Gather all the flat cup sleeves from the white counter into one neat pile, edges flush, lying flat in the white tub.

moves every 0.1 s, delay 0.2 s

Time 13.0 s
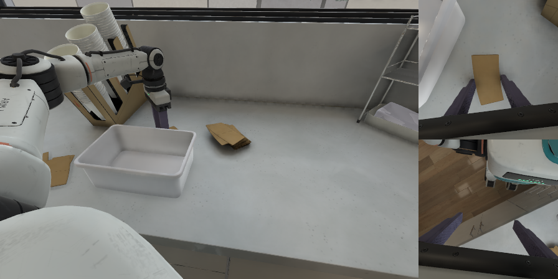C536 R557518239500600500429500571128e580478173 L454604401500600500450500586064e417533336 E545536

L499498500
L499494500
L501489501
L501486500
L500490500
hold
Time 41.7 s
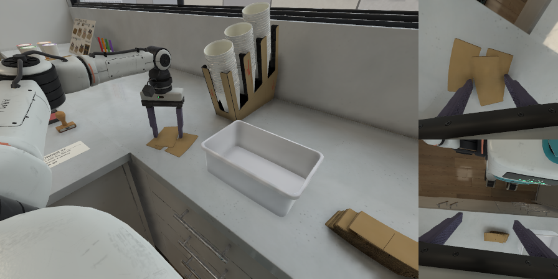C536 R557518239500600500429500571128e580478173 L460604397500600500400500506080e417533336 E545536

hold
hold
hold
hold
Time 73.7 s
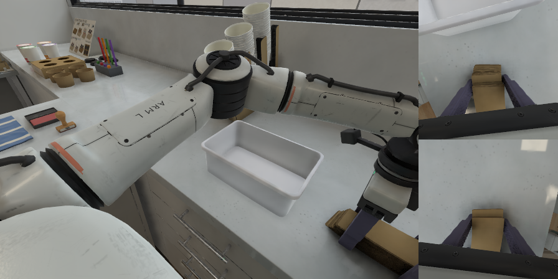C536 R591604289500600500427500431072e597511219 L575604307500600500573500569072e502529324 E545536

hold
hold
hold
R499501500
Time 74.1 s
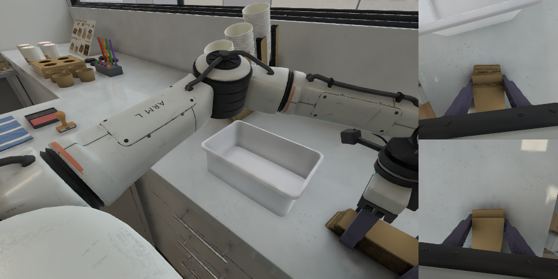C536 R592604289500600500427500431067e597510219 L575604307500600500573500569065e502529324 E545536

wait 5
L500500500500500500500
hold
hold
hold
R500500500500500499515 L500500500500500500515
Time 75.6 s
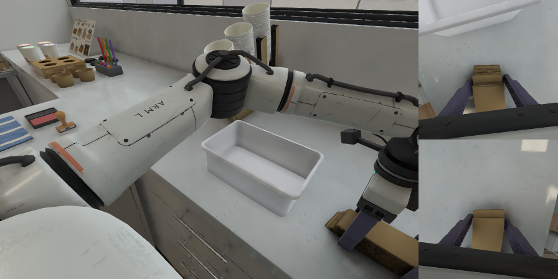C536 R591604289500600500427500431080e597510219 L574604307500600500573500568080e502529324 E545536

R502499498 L499500502
R507498493500499500500 L494500508
R513499486500497500500 L487500514500502500500
R519500480500495500500 L480500520500505500500
R521500478500494500500 L479501522500506500500
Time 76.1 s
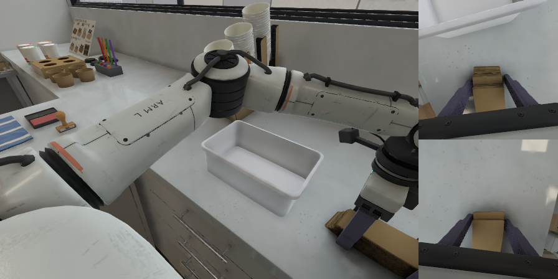C536 R593604288500600500428500431080e597510217 L573604308500600500573500568080e500529325 E545536

R517500482500494500500 L483500519500506500500
R511500488499495500500e507505488 L488501513500505501500
R505500494 L494501505500503501500
hold
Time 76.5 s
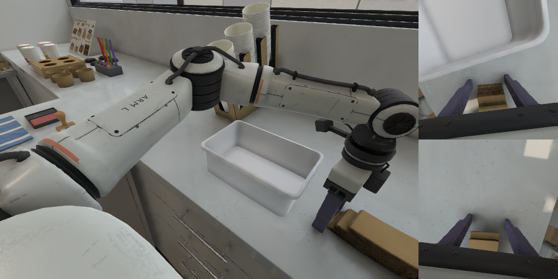C536 R601604279500600501434501425080e602510208 L565604317500600500578500562080e491529332 E545536

R500500501500500500500
R500500501500500500460 L500500500500500500460
R500500500500500500460 L500500500500500500460
R499500500500500500460 L500500500500500500460
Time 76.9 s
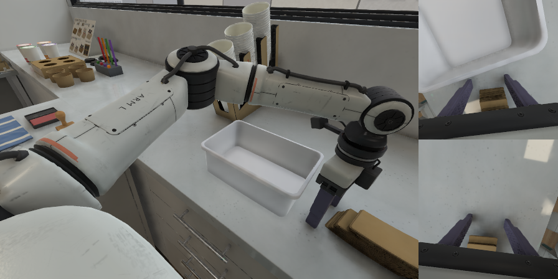C536 R602603278500600500436500423080e603511207 L564604318500600500580500560080e490529332 E545536

L500500500500500500460
L500500500500500500474
R500500500500500500469
hold
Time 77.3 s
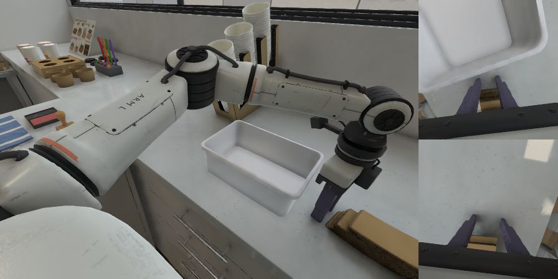C536 R602603278500600500436500423048e603511207 L564604318500600500580500560028e490529333 E545536

hold
R500501501 L501501499
R498501502 L503501498e502497498
R495501505 L505501495
R492501509 L509501491
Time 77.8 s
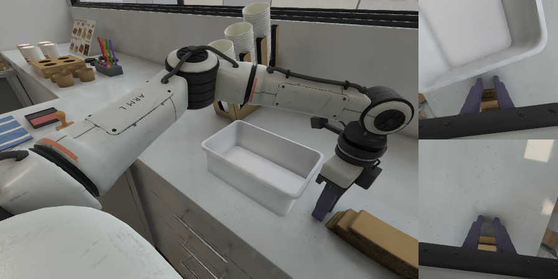C536 R602604278500600500436500423028e603511207 L564604318500600500580500560028e490529332 E545536

R490500511 L511501489
R490500511 L511501488
R492500509 L509501490
R495500506 L506501494
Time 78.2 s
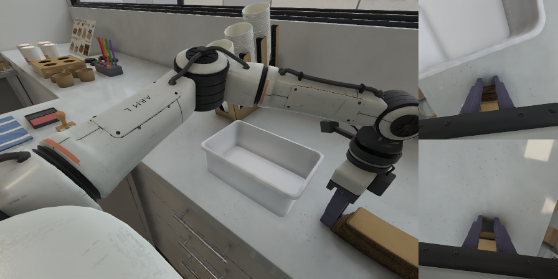C536 R599604281500600500436500423028e601512210 L567604315500600500580500560028e494529330 E545536

R497500503 L503501496
R498500502 L502501498
L502501498
hold
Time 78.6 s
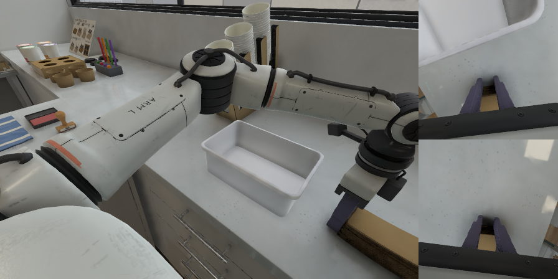C536 R596604284500600500436500423028e600512213 L569604312500600500580500560028e497529328 E545536

hold
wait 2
R499500501
hold
hold
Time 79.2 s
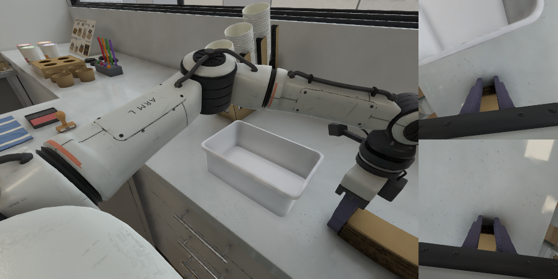C536 R596604284500600500436500423028e600512213 L570604312500600500580500560029e497529328 E545536

R501500499 L499501500
R502500497500500500540 L498501502499500500540
R503500497500500500540 L497501503500500500540
R502499499500500500540 L498501503500500500540
R500500500500500500540 L499501502500500501540
R500500500500500500540 L499501500500500501533
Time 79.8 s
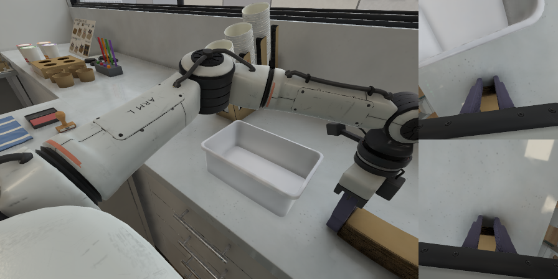C536 R597604283500600500436500423028e601512212 L569604312500600500580500560028e496529329 E545536

R501500500500500500522
hold
L501501501
R500501501500501500500 L501501500500499500500
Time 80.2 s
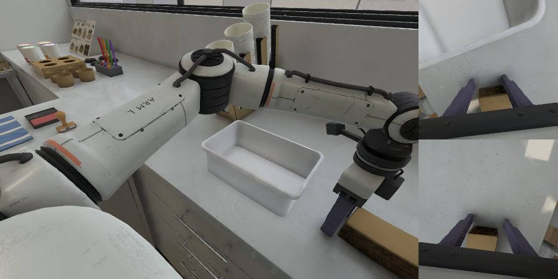C536 R597604283500600500436500423078e601512212 L569604312499600500580501560069e496529329 E545536

R497501504500504500500 L504501497500496500500
R493500507500506500500 L507501494500493500500
R490500510500507500500 L510501490500493500500
R489500511500507500497 L511501488500494500497e512497490
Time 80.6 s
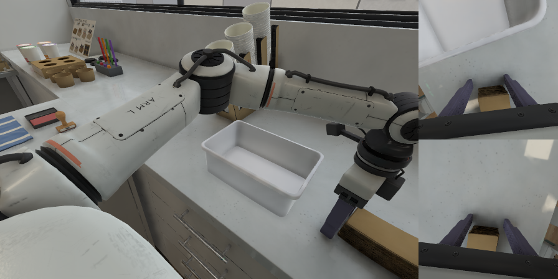C536 R597604284500600500434500425078e600512213 L569604312500600500578500562078e497529328 E545536

R491501509 L509502490
R494502506 L507502492499499500500
R497502504500500500497 L504503496
hold
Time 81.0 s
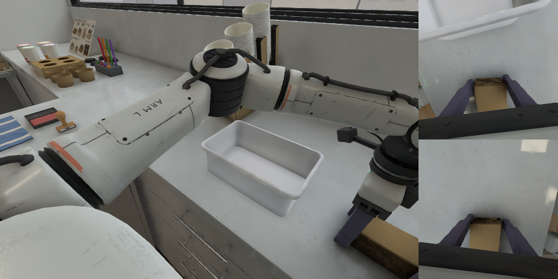C536 R592604288500600500428500431078e598511217 L573604308499600501573500569075e501529324 E545536

hold
R501500499500500500486 L501503499499501500486
hold
L500502500500500500500
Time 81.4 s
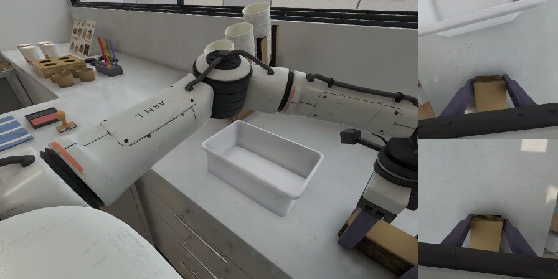C536 R591604289500600500427500431075e597512219 L574604307500600500572500569075e502529324 E545536

hold
hold
L500500500
hold
hold
hold
R501501500500500500511 L500500500500500500511
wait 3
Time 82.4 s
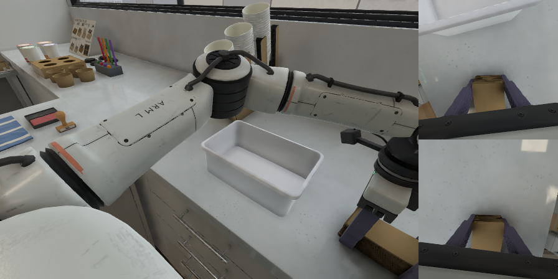C536 R591604289500600500428500431064e597512218 L574604307500600500572500569064e502529324 E545536

hold
hold
hold
R503499497 L502501498
R507498492 L505501495
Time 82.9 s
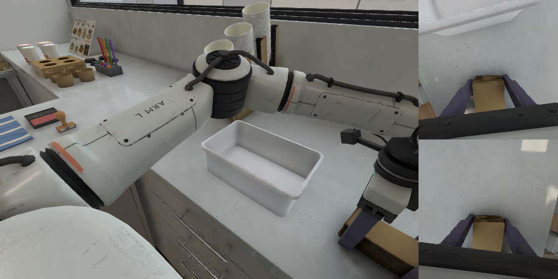C536 R592604289500600500428500431075e597512218 L574604307500600500573500569075e502529324 E545536

R514498485 L509501490
R520498479 L513501486
R521497478 L515501484
R519497480 L514502485
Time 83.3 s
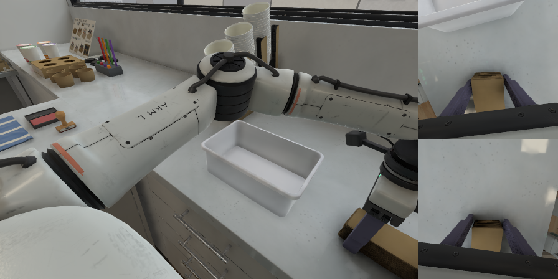C536 R595604285500600500428500431075e599511214 L577604305500600500572500569075e504529322 E545536

R514497486 L510503489
R508498492 L506503494
R504499496 L503503497
hold
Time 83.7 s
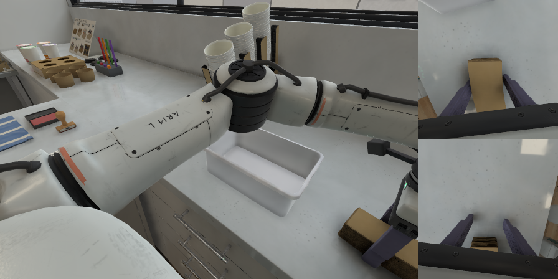C536 R603602277500600500428500431075e603511206 L582604299500600500572500569075e510531317 E545536

hold
L501503499500500500460
L501503499500500500460
L501503499499500500460
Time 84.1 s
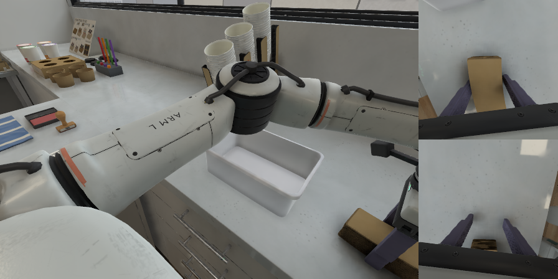C536 R604602276500600500428500431075e603510204 L583604298500600500572500569075e510531316 E545536

L501503499500500500460
L500503500500500500490
L500501500500500500490
L500498500500500500490
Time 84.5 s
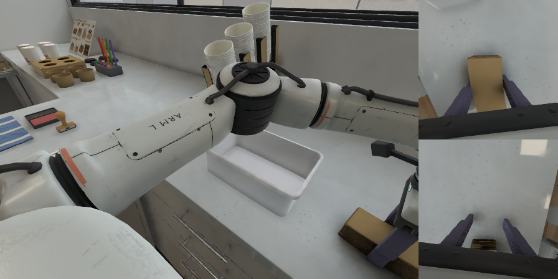C536 R604602276500600500428500431075e603510205 L583604298500600500572500569065e510531316 E545536

L500494500
L500490501
L500491500
L500493500
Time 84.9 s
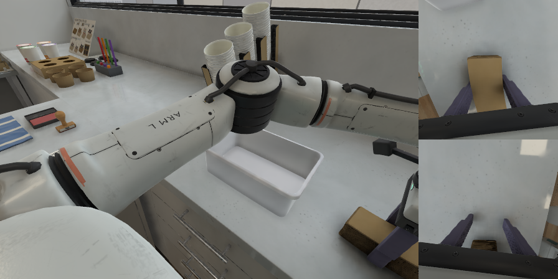C536 R604602276500600500428500431075e603510204 L583603298500600500572500569065e510530316 E545536

L500495500
hold
hold
hold
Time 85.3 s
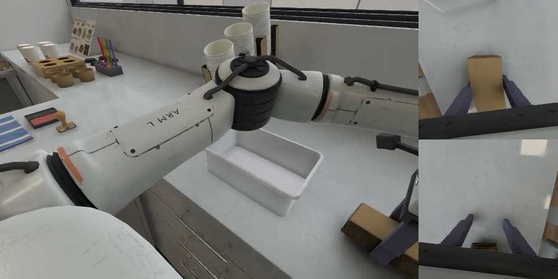C536 R604602276500600500428500431075e603510204 L583600298500600500572500569065e510529315 E545536

R500495500 L500495501e499494499
R500489500 L499488501
R501481499 L497479502
R502474498 L494472506
R505465495500499500500 L488465513500499500500
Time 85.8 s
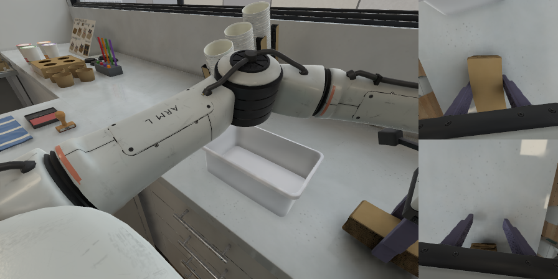C536 R604599276500600500428500431075e603509204 L583597298500600500572500569065e510527315 E545536

R509460491 L481462519e480479513
R514461485500498500500 L475465524499499501500e475480516
R518465481 L470471529
R519473482499498500500 L467478532500498501500
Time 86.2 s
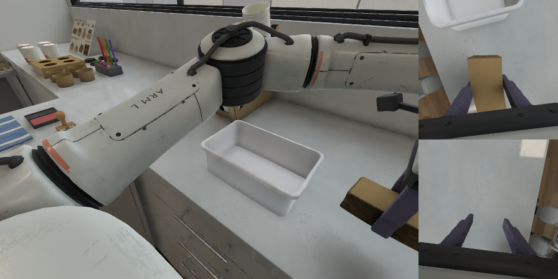C536 R606585273500600501428501430075e602504199 L578583303501600500572499570065e504519319 E545536

R516481484 L466482534
R512488488 L465486536500499500500e465494519
R508492492500500500500 L464490536500498501500e464496517
L463494536500498501500e465500516
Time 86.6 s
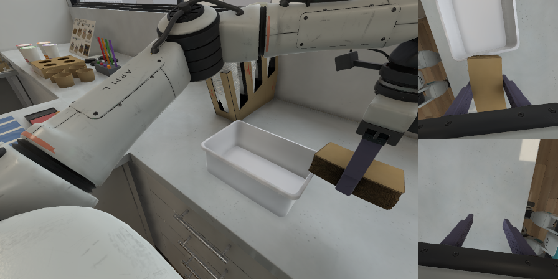C536 R614572265500600500430500428075e602502191 L563572317500600500570500571065e490515328 E545536

L464498536e464503514
R500501500 L464502536500499500500e465506513
L466506534500498501500e468508511
L472510528500498501500e474507508
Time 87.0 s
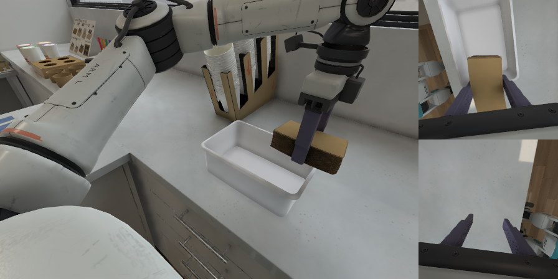C536 R616570263500600500430500428075e602501189 L547569334500600500569500573065e473514336 E545536

L479513521
L487513512
L494510505500499500500
L498506502
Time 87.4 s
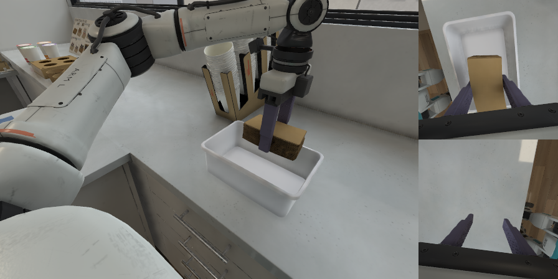C536 R616570263500600500430500428075e602501189 L534574346500600500567500574065e461518340 E545536

hold
hold
hold
L500505501
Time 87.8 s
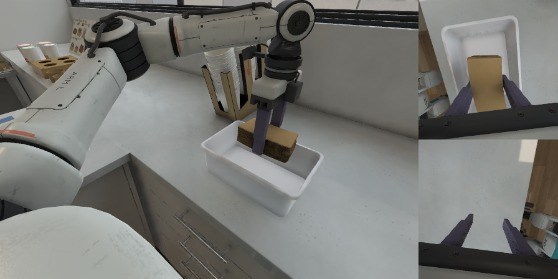C536 R616571263500600500430500428075e602501189 L533577348500600499566501575065e459520341 E545536

L499512502
L497522503500499500500
L496531503
L497538503500499500500e496513503
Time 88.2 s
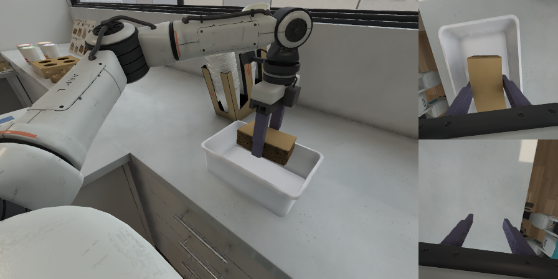C536 R616571263500600500430500428075e602501189 L532581349500600500566500575065e458521341 E545536

L498540502e497514503
L499533501e499514503
L500524501e500510502
L500516500e501506501
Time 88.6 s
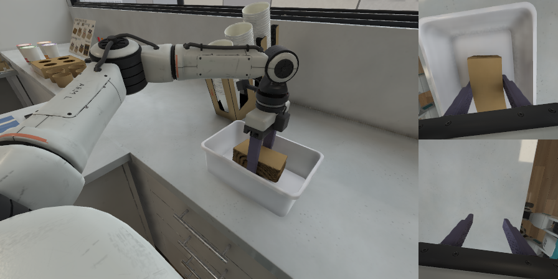C536 R616570263500600500430500428075e602501189 L531595350499600499565501576065e457527343 E545536

L500510499e498502500
L500505500
L500502500500500500514
hold
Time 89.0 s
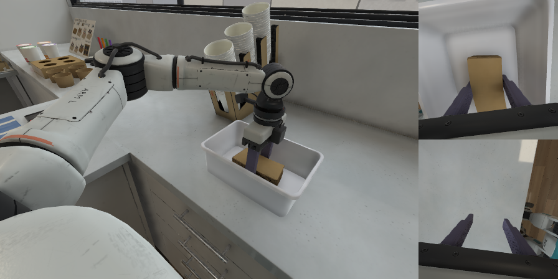C536 R616570263500600500430500428075e602501189 L531604350500600500565500576065e457530343 E545536

hold
hold
hold
hold
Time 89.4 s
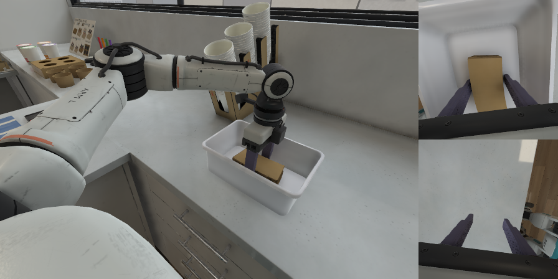C536 R616570263500600500430500428075e602501189 L531604350500600500565500576079e457530343 E545536

L500497500
L500491500
L500480500
L500471500
L500463500
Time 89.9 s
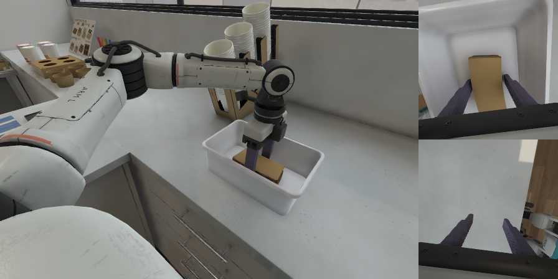C536 R616570263500600500430500428075e602501189 L531601350500600500565500576079e456530343 E545536

L500457500
L500454500e503479495
L500454500
L500461500
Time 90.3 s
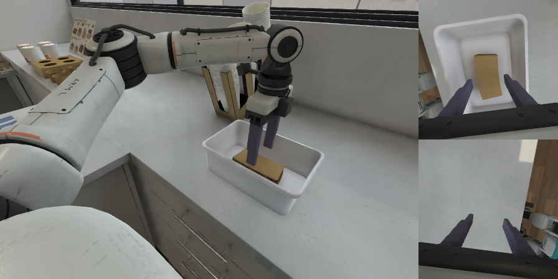C536 R616570263500600500430500428075e602501189 L531583350500600500565500576079e457524342 E545536

L500469500
L500478500
L500487500
L500494501
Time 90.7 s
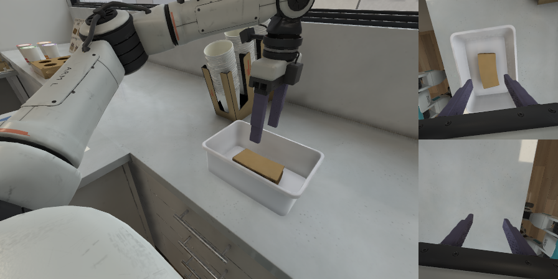C536 R616571263500600500430500428075e602501189 L531567350500600500565500576079e458517340 E545536

hold
hold
hold
hold
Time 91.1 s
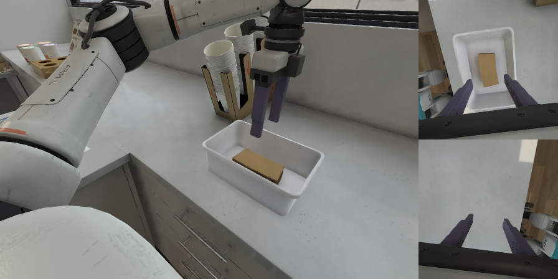C536 R616571263500600500430500428075e602501189 L531565350500600499565501576079e459516339 E545536

hold
hold
hold
hold
